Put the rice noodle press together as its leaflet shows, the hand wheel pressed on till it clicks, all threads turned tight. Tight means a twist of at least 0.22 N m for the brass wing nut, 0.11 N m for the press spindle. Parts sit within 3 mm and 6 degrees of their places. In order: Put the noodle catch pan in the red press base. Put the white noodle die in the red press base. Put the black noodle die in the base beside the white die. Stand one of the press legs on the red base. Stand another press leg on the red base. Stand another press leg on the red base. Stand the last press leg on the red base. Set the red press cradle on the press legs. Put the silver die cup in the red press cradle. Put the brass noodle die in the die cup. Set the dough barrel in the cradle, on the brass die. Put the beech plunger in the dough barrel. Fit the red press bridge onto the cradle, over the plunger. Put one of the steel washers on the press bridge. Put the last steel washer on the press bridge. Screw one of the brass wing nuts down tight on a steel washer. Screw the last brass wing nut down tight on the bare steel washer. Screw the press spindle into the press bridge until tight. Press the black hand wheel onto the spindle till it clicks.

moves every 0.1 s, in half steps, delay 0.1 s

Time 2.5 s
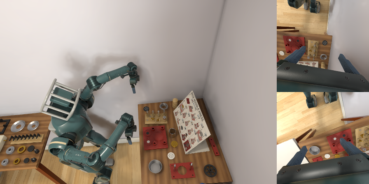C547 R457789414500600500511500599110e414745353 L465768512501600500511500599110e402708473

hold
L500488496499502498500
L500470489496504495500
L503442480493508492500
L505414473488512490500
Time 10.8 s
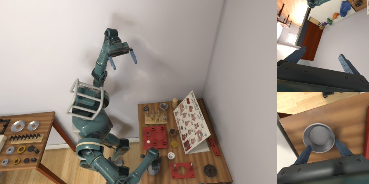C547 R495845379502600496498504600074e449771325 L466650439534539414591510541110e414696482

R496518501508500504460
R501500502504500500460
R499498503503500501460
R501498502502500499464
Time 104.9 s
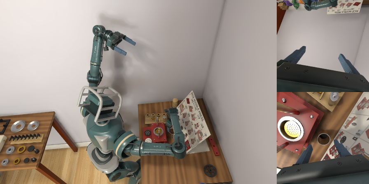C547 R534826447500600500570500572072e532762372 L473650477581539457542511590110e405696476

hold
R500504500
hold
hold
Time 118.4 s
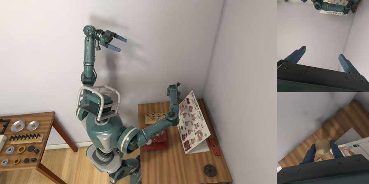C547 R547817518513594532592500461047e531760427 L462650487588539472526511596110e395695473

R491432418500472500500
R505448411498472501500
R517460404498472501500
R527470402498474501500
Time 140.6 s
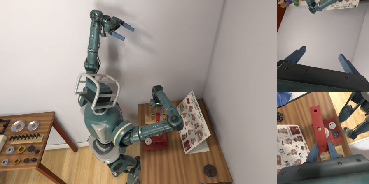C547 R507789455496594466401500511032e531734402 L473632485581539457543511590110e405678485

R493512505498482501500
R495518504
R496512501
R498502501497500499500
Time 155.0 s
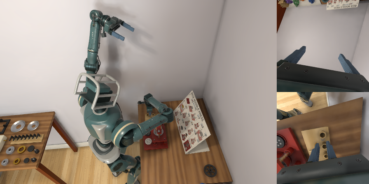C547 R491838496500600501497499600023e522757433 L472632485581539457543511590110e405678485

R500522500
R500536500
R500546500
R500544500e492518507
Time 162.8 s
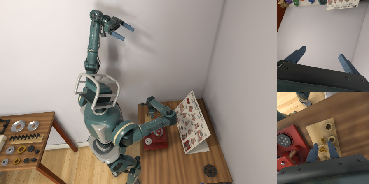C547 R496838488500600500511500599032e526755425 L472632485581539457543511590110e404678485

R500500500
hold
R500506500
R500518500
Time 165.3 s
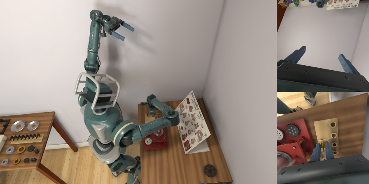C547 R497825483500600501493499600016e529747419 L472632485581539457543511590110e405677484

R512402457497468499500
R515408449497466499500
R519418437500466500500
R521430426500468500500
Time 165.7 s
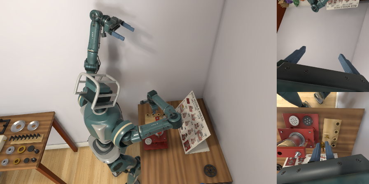C547 R500804474500600500469500595016e531737407 L472632485581539457543511590110e405677484

R522446428498472501500e501480416
R519462437498476501500e497486429
R513488461498484501500
R506510483
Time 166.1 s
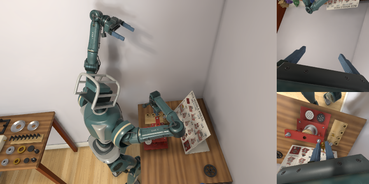C547 R504792459500600501450499586016e531733389 L472632485581539457543511590110e405677485

hold
hold
hold
hold
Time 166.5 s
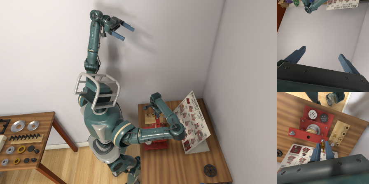C547 R505793457500600500447500585016e531734387 L472632485581539457543511590110e405677485

R501508502
R503514501
R503516501
R500514500
R500516500
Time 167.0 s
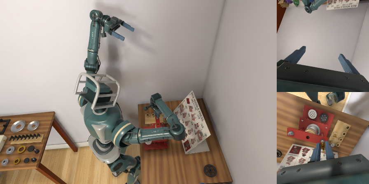C547 R505795457500600500447500585016e531735387 L472632485581539457542511590110e405677485

R500516500
R500516500
R500514500
R500510500
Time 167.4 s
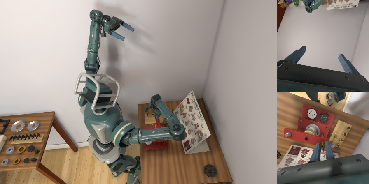C547 R505799457500600500447500585016e532736387 L472632485581539457543511590110e405677485

hold
hold
hold
R501506502500544500500
R501506502500586500500
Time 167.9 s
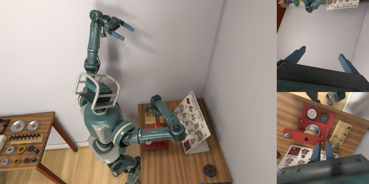C547 R505799457500600500447500585016e532736387 L472632485581539457543511590110e405677485

R500506500500604500500e498490501
R500506500500606500500
R500506500500606500500
R500506500501606502500
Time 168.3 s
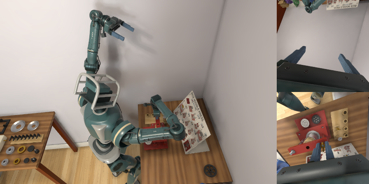C547 R505799457500600500512500599016e531735388 L472632485581539457543510590110e404678485

R500506500501606502500e499494498
R499506498500606500500
R499506498500606500500
R499506498500606500500e498492501
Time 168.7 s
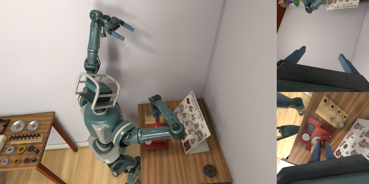C547 R505799458500600500577500563016e531734388 L472632485581539457542511590110e405677485

R499506498500608500500
R497506497500608500500
R497506497500606500500
R497506497501606502500e497490499
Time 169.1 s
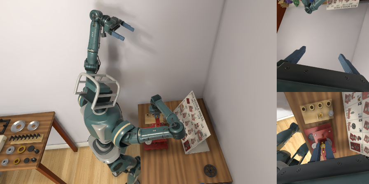C547 R505799458500600500600500491016e531732388 L472632485581539457543511590110e405677485

R497506499501606502500
R497506499499606503500
R497506499499606503500
R497506499501606502500e497490503
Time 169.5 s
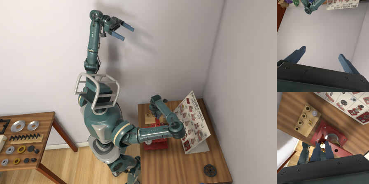C547 R505799458500600500566500425016e530730388 L472632485581539457543511590110e405677485

R496506500501606502500
R496506500501606502500
R496506500501606502500
R498506501501606502500e496490501
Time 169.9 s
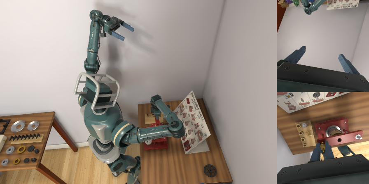C547 R505799457500600500495500400016e530728388 L472632485581539457543511590110e405677484

R498506501501606502500
R496506501501600502500
R496506501501564502500
hold
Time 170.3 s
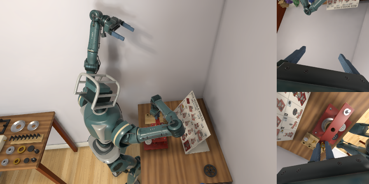C547 R505799457500600500435500424016e529726389 L472632485581539457543511590110e405678485

hold
R496506501500502500500
hold
hold
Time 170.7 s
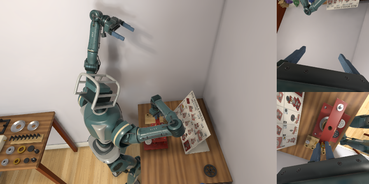C547 R505799457500600500421500438016e529726389 L472632485581539457543511590110e405678485

R498506501501500502522
hold
hold
hold
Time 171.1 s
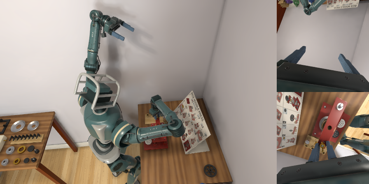C547 R505800457500600500421500438027e529727389 L472632485581539457542511590110e404678485

R500500500
hold
R500500500500492500500
R500500500500454500500
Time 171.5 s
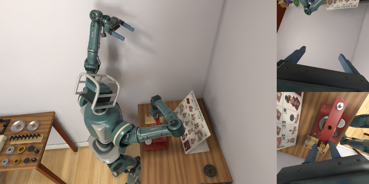C547 R505800457500600500421500438038e529727389 L472632485581539457543511590110e405678485

R500500500500412500500e502504499
R500500500500392500500
R500498500500388500500
R500498500500386500500
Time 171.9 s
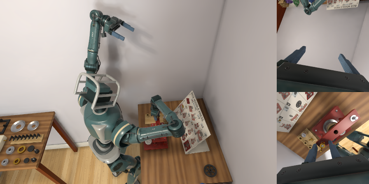C547 R505800457499600500463500407038e530728389 L472632485581539457543511590110e405677484

R500500500500386500500e502506499
R500500500500388500500
R500500500500388500500
R500500500500386500500
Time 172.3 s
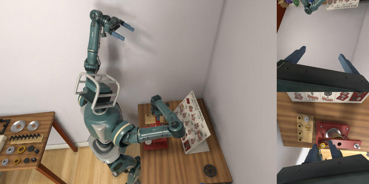C547 R505800457499600500543500410038e530730388 L472632485581539457543511590110e405677484

R500498500500386500500e501504497
R500500500500386500500
R500498500500386500500
R500500500500388500500
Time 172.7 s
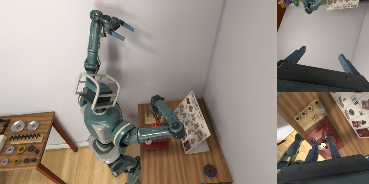C547 R505800457500600500596500471038e531732388 L472632485581539457542511590110e405677485

R500500500500388500500e501502497
R500500500500386500500
R500498500500386500500
R500500500500388500500
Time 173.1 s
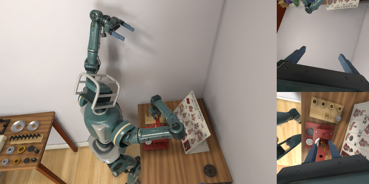C547 R505800457500600500586500551038e531733388 L472632485581539457543511590110e405678485

R500500500500388500500e502508499
R500500500500386500500
R500498500500386500500
R500498500500386500500e500502500
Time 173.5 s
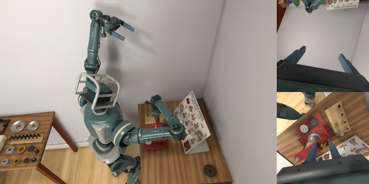C547 R505800457500600500520500598038e532735388 L472632485581539457542511590110e405677485

R500500500500388500500
R500500500500388500500
R500500500500386500500
R501498502499386498500e501502502
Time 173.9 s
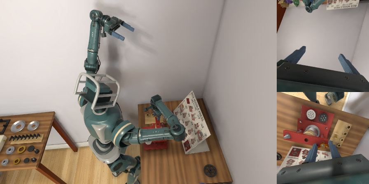C547 R505799457499600500442499581038e532737387 L472632485581539457542511590110e405677485

R500500500499386498500
R500500500498386501500
R500500500498394501500e502504499
R500498500500434500500
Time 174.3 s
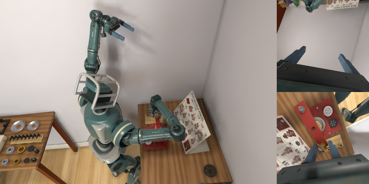C547 R505799457499600500401500511038e532738387 L472632485581539457543511590110e404678485

R500498500
R500500500500496500500
R500500500500500500462
hold
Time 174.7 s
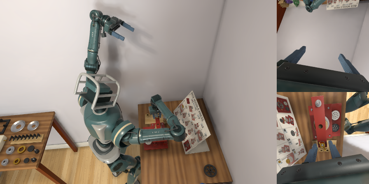C547 R505799457499600500402499482038e532738388 L472632485581539457543511590110e404678485

R500500500
hold
hold
hold
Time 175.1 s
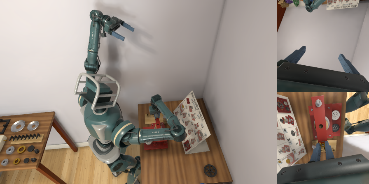C547 R505799457500600500402499482015e532738387 L472632485581539457543511590110e404678485

R500500500500506500500
R500500500500546500500
R500500500500588500500
R498500501500608500500e499492503
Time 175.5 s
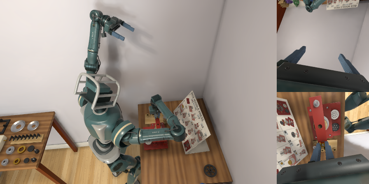C547 R505799457500600500400500495015e532738387 L472632485581539457543511590110e404678485

R498500501500612500500
R498500501500614500500
R500500500500614500500e498492501
R500500500500614500500
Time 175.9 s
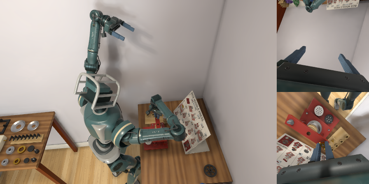C547 R505799457500600500427500569015e532737388 L473632485581539457542511590110e405677484

R498500501500614500500
R498500501500614500500e498490501
R498500501500614500500
R500500500500614500500
